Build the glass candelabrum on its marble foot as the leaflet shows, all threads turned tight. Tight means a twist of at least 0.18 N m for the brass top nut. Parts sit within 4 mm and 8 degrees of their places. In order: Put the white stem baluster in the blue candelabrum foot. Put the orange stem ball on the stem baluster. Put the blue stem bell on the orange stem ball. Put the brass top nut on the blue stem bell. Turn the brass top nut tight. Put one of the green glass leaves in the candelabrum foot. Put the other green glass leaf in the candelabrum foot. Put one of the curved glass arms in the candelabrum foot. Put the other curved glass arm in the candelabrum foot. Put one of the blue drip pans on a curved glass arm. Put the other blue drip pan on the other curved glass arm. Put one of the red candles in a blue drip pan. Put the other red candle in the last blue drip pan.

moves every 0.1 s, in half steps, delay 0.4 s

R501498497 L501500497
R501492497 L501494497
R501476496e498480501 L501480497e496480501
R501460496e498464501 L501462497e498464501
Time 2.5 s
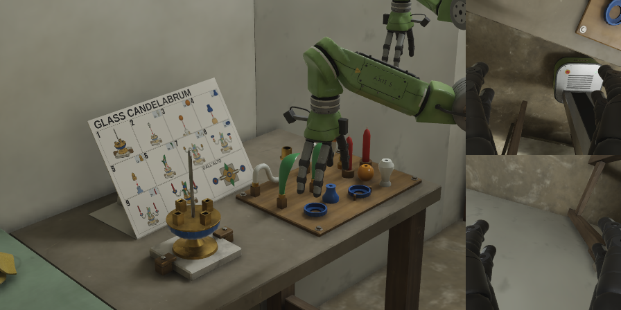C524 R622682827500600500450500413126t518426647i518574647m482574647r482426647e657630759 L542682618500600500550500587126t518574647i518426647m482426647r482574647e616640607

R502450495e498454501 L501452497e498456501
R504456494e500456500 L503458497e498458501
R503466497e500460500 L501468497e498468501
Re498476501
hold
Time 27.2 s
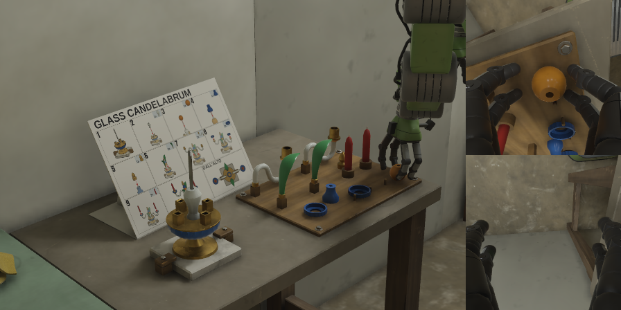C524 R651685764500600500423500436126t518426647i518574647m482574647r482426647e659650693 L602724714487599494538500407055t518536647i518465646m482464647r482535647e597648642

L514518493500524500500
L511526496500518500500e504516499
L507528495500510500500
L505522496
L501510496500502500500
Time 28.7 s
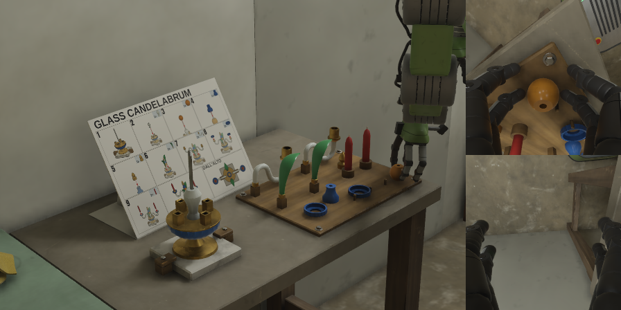C524 R651685764500600500423500436126t518426647i518574647m482574647r482426647e659650693 L607725713486599498513500401055t518536647i518465646m482471647r482529647e598650640

Lr500487497
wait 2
L499484498
L499468496
L497448497
L489440491
L467434484500502500500
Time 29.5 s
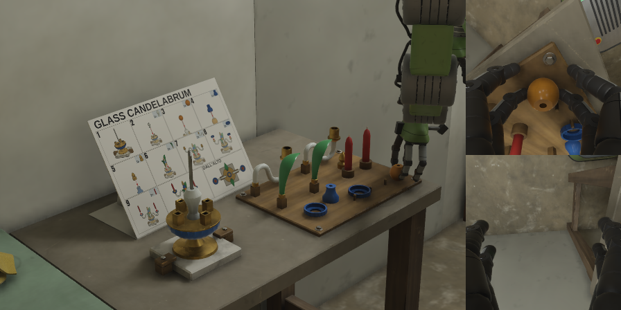C524 R651685764500600500423500436126t518426647i518574647m482574647r482426647e659650693 L607725713486599498513500401055t518536647i518465646m482474648r482526648e598650640

L447436474
L427440466500504500500
L417444461498504501500
L411448457498504501500
L408450456498504501500
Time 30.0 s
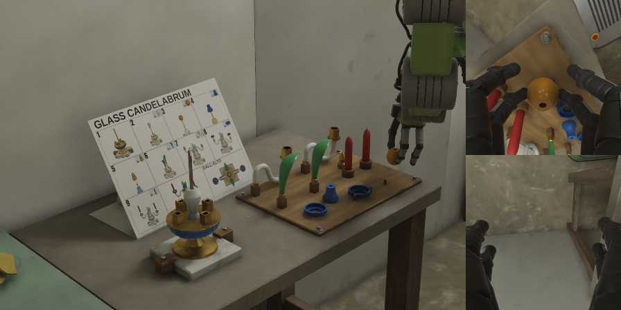C524 R651685764500600499423499436126t518426647i518574647m482574647r482426647e659650693 L602711711487599499512500401055t518536647i518465646m482474649r482526648e597648636

L407452452498504501500
L407454452499506503500
L408456449499506503500e483498470
L408458447e484500474
L407460446498504501500
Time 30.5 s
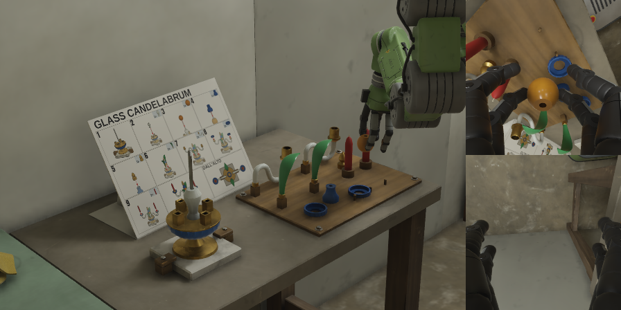C524 R650685764500600499423499436126t518426647i518574647m482574647r482426647e659650693 L580697700487599499508500400055t518536647i518465646m482474649r482526648e590647625

L407460446498506501500
L408460443499506503500
L410462442499504503500
L409464440499504503500
L409464440499504503500e486478490
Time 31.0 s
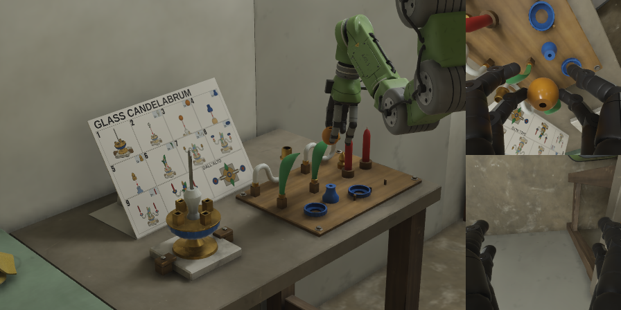C524 R650685764500600499423499436126t518426647i518574647m482574647r482426647e659650693 L554685686487599500503500400055t518536647i518465646m482474649r482526648e585645616

L411464438499504503500
L412466435498506501500
L414468435498506501500
L414466435499504503500
L413468433499504503500
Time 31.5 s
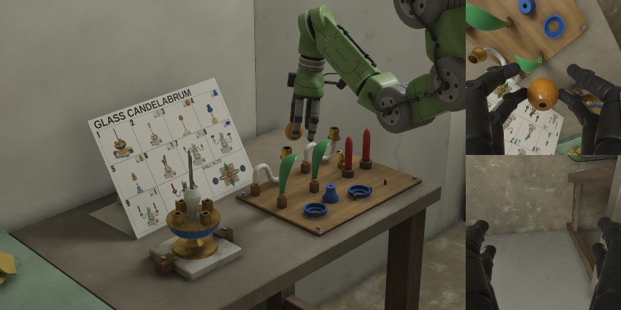C524 R650685764500600500423500436126t518426647i518574647m482574647r482426647e659650693 L533677672487599501499500400055t518536647i518465646m482474649r482526648e582642613

L415470432501506502500
L416470430
L416470430499504503500
L417472427498506501500
L419474426498506501500
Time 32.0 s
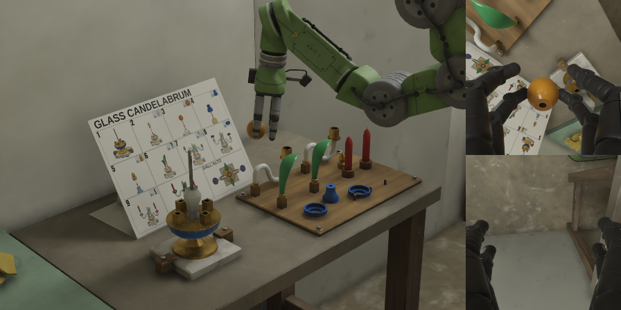C524 R650685764500600500423500436126t518426647i518574647m482574647r482426647e659650693 L510669656487599501495500400055t518536647i518465646m482474649r482526648e576638613

L423478429499504503500
L431482435499504503500
L443488446
L455492456499502503500
L472500469
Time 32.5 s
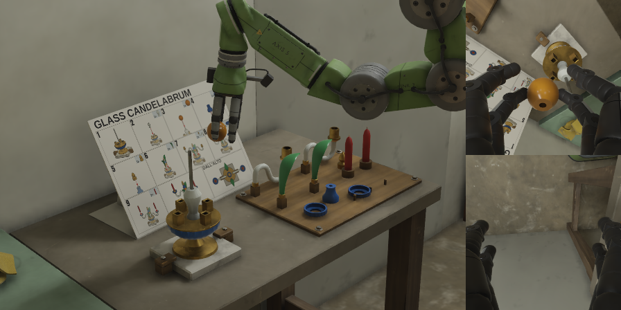C524 R650685764500600500423500436126t518426647i518574647m482574647r482426647e659650693 L488662637488599501490500401055t518536647i518465646m482474649r482526648e563633612

L485504482501502502500
L495502491
hold
L502498499
hold
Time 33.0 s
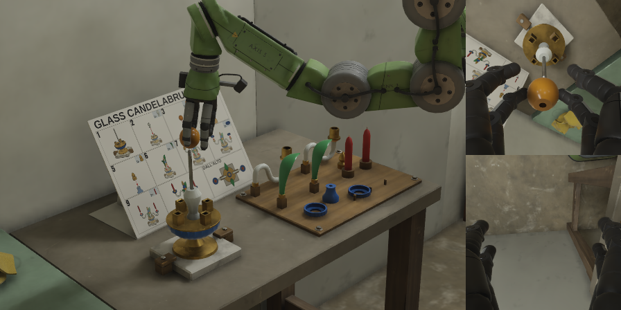C524 R650685764500600500423500436126t518426647i518574647m482574647r482426647e659650693 L476661626487599501488500401055t518536647i518465646m482474649r482526648e552631610

hold
L504500501499500503500
L505502502
L505506502
L503508501
L502510499
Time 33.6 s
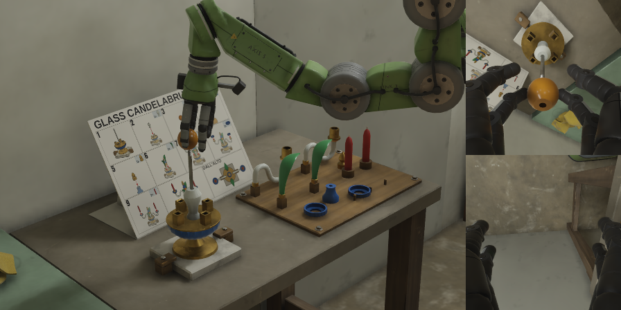C524 R650685764500600500423500436126t518426647i518574647m482574647r482426647e659650693 L475661625487599502487500401055t518536647i518465646m482474649r482526648e552632609

L501508497
L503510497
L502508499
L502504499
hold
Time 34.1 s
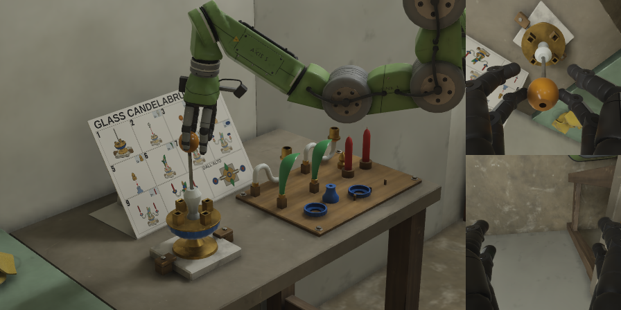C524 R650685764500600500423500436126t518426647i518574647m482574647r482426647e659650693 L476663626486599501487499401055t518536647i518465646m482474649r482526648e553634610

hold
hold
L502514499
L502532499
L501552497
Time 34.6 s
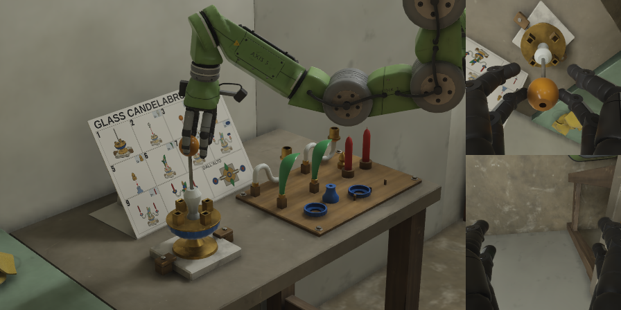C524 R650685764500600500423500436126t518426647i518574647m482574647r482426647e659650693 L476665626486599501487499401055t518536647i518465646m482474649r482526648e553635609

L501564497
L502566499
L502558499
L502540499
L504526499
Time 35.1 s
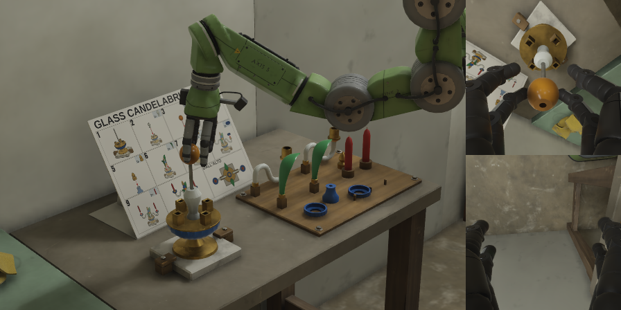C524 R650685764500600500423500436126t518426647i518574647m482574647r482426647e659650693 L476673626486599501487499401055t518536647i518465646m482474649r482526648e555641609

hold
hold
L499498498
hold
L502498499m500509498r500490498
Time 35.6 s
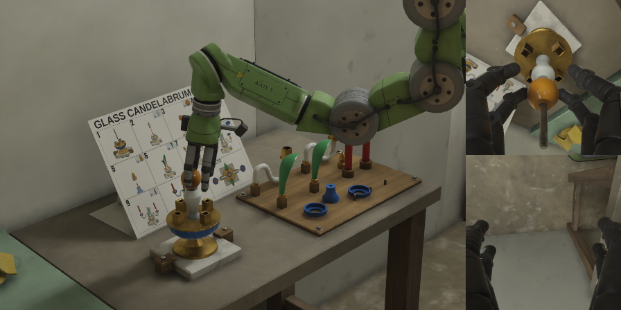C524 R650685764500600500423500436126t518426647i518574647m482574647r482426647e659650693 L476685626486599501487499401055t518536647i518465646m482474649r482526649e557646609

Lm500503499r500497499
Lm500499500r500501500
Lt500502500i500498500m500499500r500501500
Lt500503500i500497500m500498500r500502500
Lt500502500i500498500
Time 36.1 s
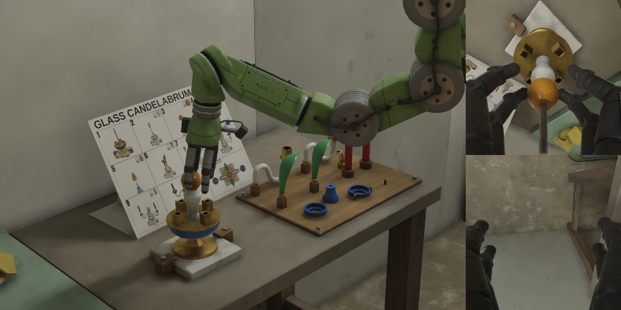C524 R650685764500600500423500436126t518426647i518574647m482574647r482426647e659650693 L476685626486599501487499401055t518536647i518465646m482474649r482526649e557646609

Lt500499500i500501500
Lt500497500i500502500m500497499r500503499
Lt500496500i500504500m500494498r500506498
hold
Lr500503499
Lm500499500
hold
L503496497
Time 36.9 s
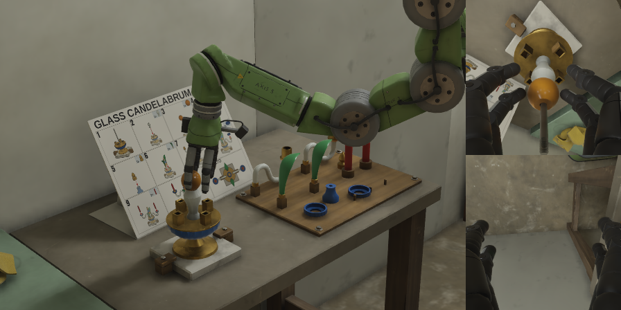C524 R650685764500600500423500436126t518426647i518574647m482574647r482426647e659650693 L476685626486599501487499401053t518535647i518465646m482468647r482532647e557646609

L509486497
L520474497
L534466501500502500500
L548464509499506498500
L565474524497514497500
L581488538497520497500
L589502549496524495500
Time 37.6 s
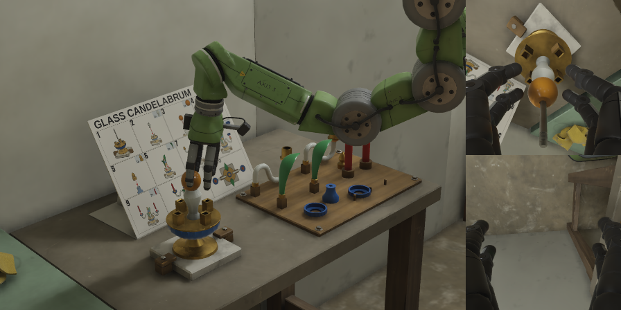C524 R650685764500600500423500436126t518426647i518574647m482574647r482426647e659650693 L478683625486599501487499401051t518534647i518466646m482466647r482534647e558645608

L592512557495528493500
L591522561497530492500
L591528561498530494500
L589532562498530494500e540516493
L587536563497532492500e532516493
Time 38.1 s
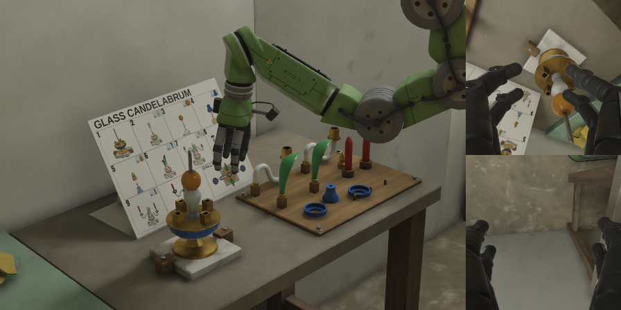C524 R650685764500600500423500436126t518426647i518574647m482574647r482426647e659650693 L495678633487599501474497404051t518534647i518466646m482466647r482534647e571644608

Re500498500 L586538563497532492500e523516494
L584540564498530494500
L584544564500530494500
L582546565500530494500
L581546563500532494500
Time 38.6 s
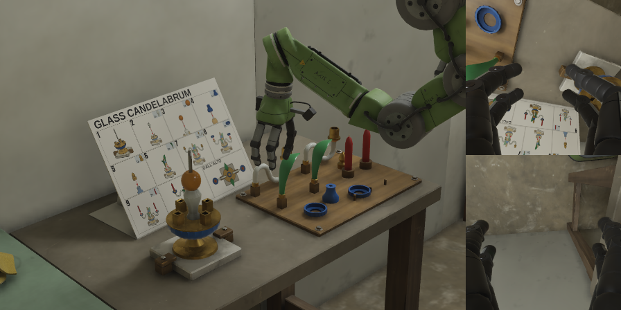C524 R650685764500600500423500436126t518426647i518574647m482574647r482426647e659650693 L518685650491600500449496414051t518534647i518466646m482466647r482534647e583648607

L579548562500530494500
L573550559500528494500
L567550553501526496500
L555544542501522496500
L541538532502516495500
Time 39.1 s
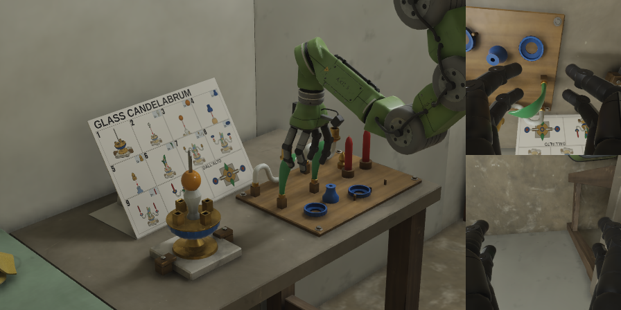C524 R650685764500600500423500436126t518426647i518574647m482574647r482426647e659650693 L540696667495600500427496432051t518534647i518466646m482466647r482534647e586651606

L526530519503510497500
L513522508
L505510502
hold
hold
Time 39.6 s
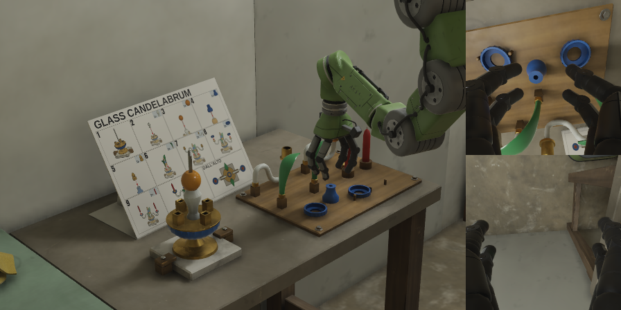C524 R650685764500600500423500436126t518426647i518574647m482574647r482426647e659650693 L555708680499600499414499448051t518534647i518466646m482466647r482534647e586654610

hold
hold
hold
L499500496
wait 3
L499486498t500495500i500505501m500506500r500495500
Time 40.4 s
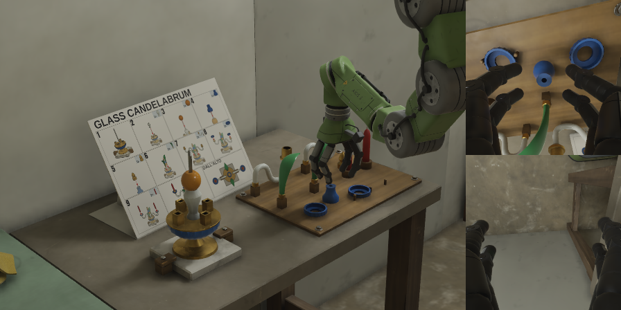C524 R650685764500600500423500436126t518426647i518574647m482574647r482426647e659650693 L557710681500600500413500450051t518534647i518466646m482466647r482534647e586655610

L499476498
L499486498t500495500i500505500r500495500
L501506497t500492498i500511497m500511497r500489497
L501532496t500499500i500501500m500501500r500498500
L501550496m500499500
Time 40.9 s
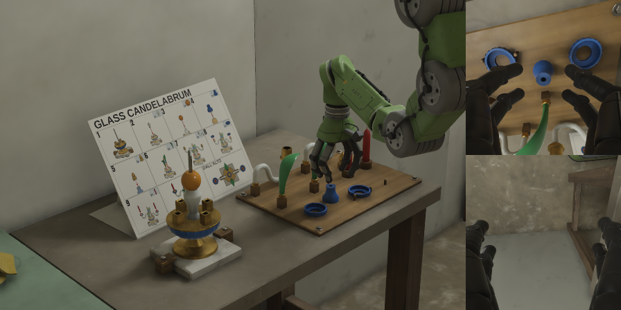C524 R650685764500600500423500436126t518426647i518574647m482574647r482426647e659650693 L557709681500600501413500450047t518531647i518469647m482469647r482532647e586655610

L499554496i500496501
L499546498500502500500
L499532498m500499500
L501520497500500500500
hold
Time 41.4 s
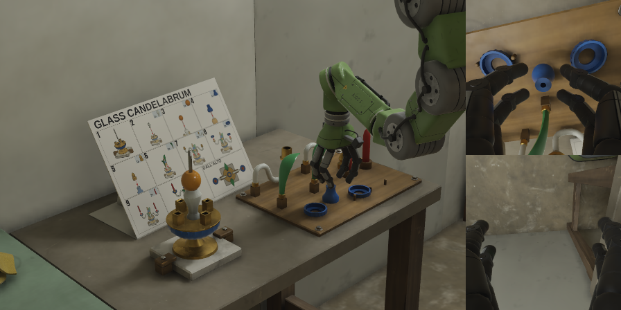C524 R650685764500600500423500436126t518426647i518574647m482574647r482426647e659650693 L557715681500600500413500450038t518527647i518473647m482473646r482527647e586656610

L501502497
hold
hold
Lm500510500r500491500
Lm500509501r500490501
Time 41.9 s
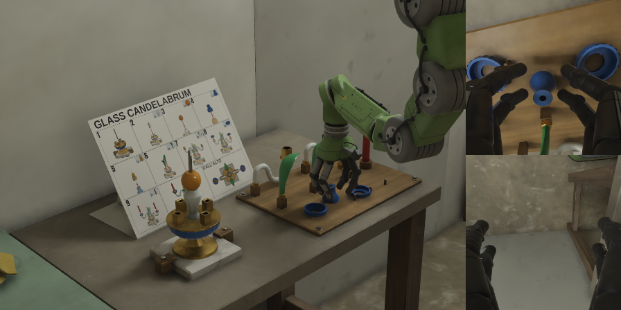C524 R650685764500600500423500436126t518426647i518574647m482574647r482426647e659650693 L557722681500600500413500450040t518528647i518472647m482472647r482527647e586658610

Lm500509501r500490501
Lm500510500r500490500
Lm500511499r500487498
Lm500513498r500486497
Lm500513497
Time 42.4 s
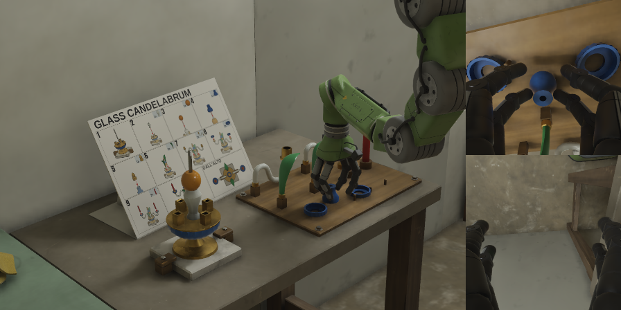C524 R650685764500600500423500436126t518426647i518574647m482574647r482426647e659650693 L557722681500600500413500450040t518528647i518472647m482479647r482520648e586658610

Lr500487496
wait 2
L499484498
L499466498
L499440498
L501420497
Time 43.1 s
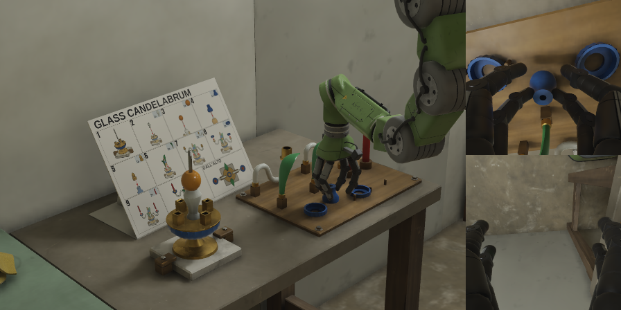C524 R650685764500600500423500436126t518426647i518574647m482574647r482426647e659650693 L557721681500600500413500450040t518528647i518472647m482481649r482519649e586658610

L501410497
L499412498
L492428496500502500500e494480513
L480442492499506498500
L459448485497516499500
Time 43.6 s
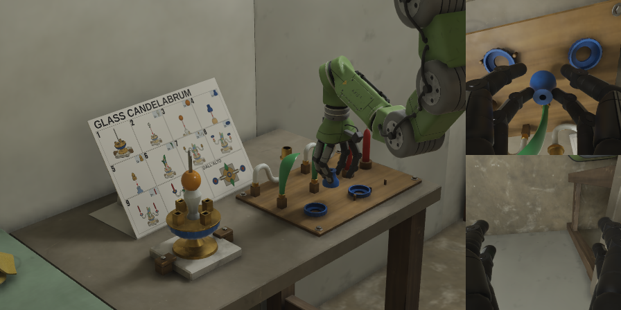C524 R650685764500600500423500436126t518426647i518574647m482574647r482426647e659650693 L557708681500600500413500450040t518528647i518472647m482481649r482518649e586655610

L437448477498524501500
L419450469500530500500e479470512
Re500500500 L408448462500534500500e476458510
L405450457500536500500
L406454454499536503500
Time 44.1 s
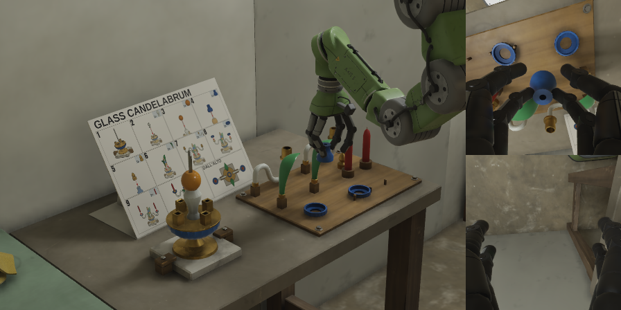C524 R650685764500600499423500436126t518426647i518574647m482574647r482426647e659650693 L551691679500600500409500457040t518528647i518472647m482481649r482518649e585649612

L407456452499536503500
L408454449499536503500
L407456446501538502500
L408458443501538502500
R501498497 L411460440499538503500
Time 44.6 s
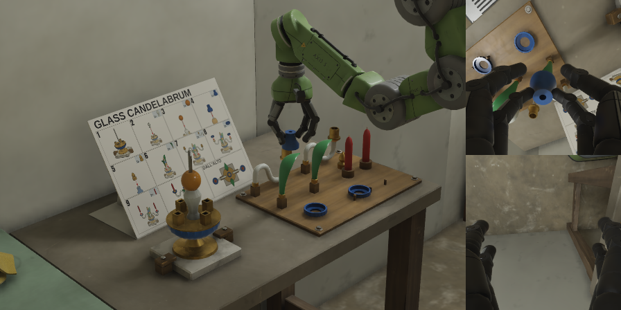C524 R650685764500600500423500436126t518426647i518574647m482574647r482426647e659650693 L527678669500600500401500487040t518528647i518472647m482481649r482518649e577641615

L413460437499538503500
L416462434501538502500
L417462431501538502500
L419464431499538503500
L420466428499538503500
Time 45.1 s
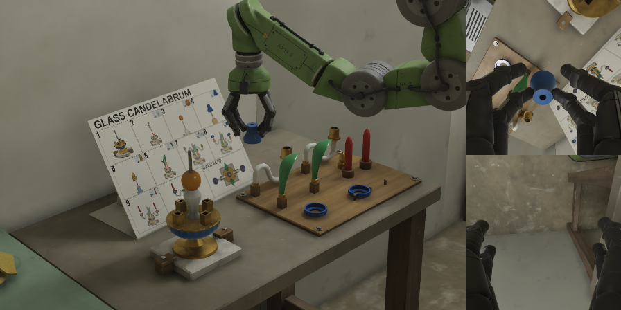C524 R650685764500600500423500436126t518426647i518574647m482574647r482426647e659650693 L502668654500600500402500522040t518528647i518472647m482481649r482518649e565634617

L426472428501536502500
L431478431501534502500
L444484441499528503500
L458492451499522503500
L474500469499514503500
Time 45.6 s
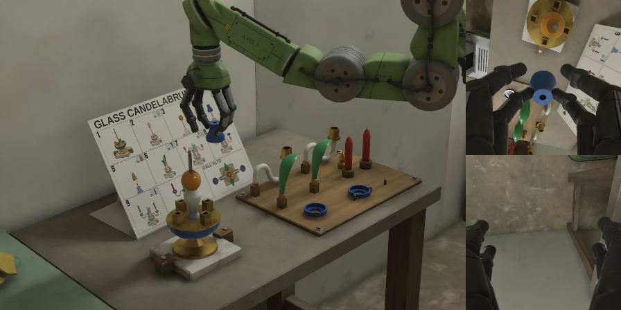C524 R650685764500600500423500436126t518426647i518574647m482574647r482426647e659650693 L481659636501600500416500554040t518528647i518472647m482481649r482518649e550625615

L487506481501508502500
hold
hold
hold
L502498499498500501500
